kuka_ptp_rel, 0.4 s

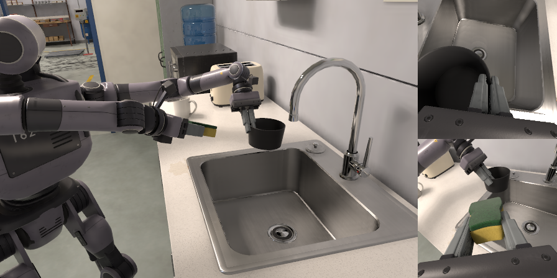R joints 116 -7 -120 60 7 31 -66, 516 209 1106, 10 89 -44, 99 -12 -1, 47. L joints 77 63 -55 62 -76 81 -50, 565 461 1023, 46 -47 -76, -72 -69 0, 8. Torso joints 344. Camera 1002 -413 1426, -52 75 -41, 83 55 -5

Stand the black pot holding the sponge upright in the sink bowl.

R: PTP_REL {A1 -0.33, A2 -0.17, A3 -0.43, A4 0.26, A5 3.09, A6 -2.98, A7 -1.85}
R: GRIP(44.9)
L: PTP_REL {A1 -1.42, A2 -2.59, A3 1.04, A4 9.65, A5 6.41, A6 7.90, A7 -7.74}
L: GRIP(0.0)
